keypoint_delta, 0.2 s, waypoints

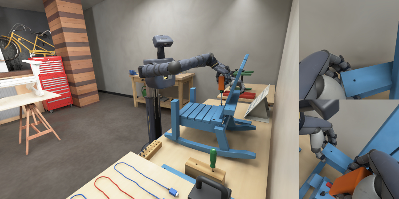R 539 255 1103, 1 100 0, 83 0 -56, 36, tips 17 19 124, 21 71 125, 4 70 125, -12 69 122, -28 67 109. L 653 334 1103, -36 76 -54, -83 0 56, 43, tips 15 -17 124, 22 -75 125, 4 -76 126, -13 -67 121, -28 -71 109. Base. Camera 664, -2 30 95, 100 7 0

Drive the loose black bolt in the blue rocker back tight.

R500512496511499493486500510t501531491i500484496m500491497r501497499l500500500 L502500499512501492488501509t504455483i499526492m500516495r501502500l500500500 B500500500
